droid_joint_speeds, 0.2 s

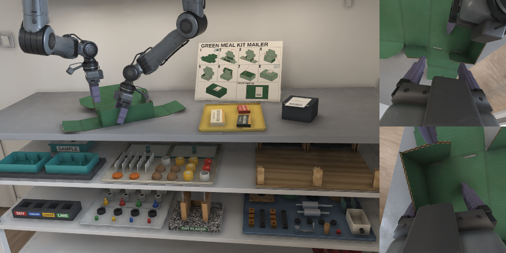R joints 3 3 -40 62 -30 -40 -25, 291 47 19, 1 42 -91, 100 -2 0, 89. L joints 0 12 -24 87 -51 -77 -14, 345 123 114, 1 0 -100, -100 0 -1, 83. Torso joints 782. Base. Camera -1205 274 534, 87 -33 -36, -37 -93 -6

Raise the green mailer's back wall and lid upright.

[0.00, 0.00, 0.00, -0.01, 0.00, 0.00, 0.00, 0.06, 0.06, -0.09, 0.13, -0.04, -0.11, -0.09, -0.02, 0.10, 0.001, 0.000, 0.000, 0.00]
